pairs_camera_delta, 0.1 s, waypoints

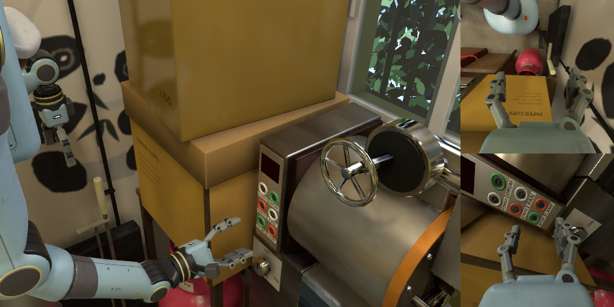R 25 190 1010, 82 -31 49, 27 95 14, 64. L -415 1 1098, 0 83 56, -58 -46 67, 104. Camera 1650, 0 -83 -56

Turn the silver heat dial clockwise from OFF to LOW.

R: position x=-4 y=+3 z=+6 rotation rx=-2.7 ry=+0.4 rz=-0.9 | L: position x=+0 y=+0 z=+0 rotation rx=+0.2 ry=+0.3 rz=-0.3
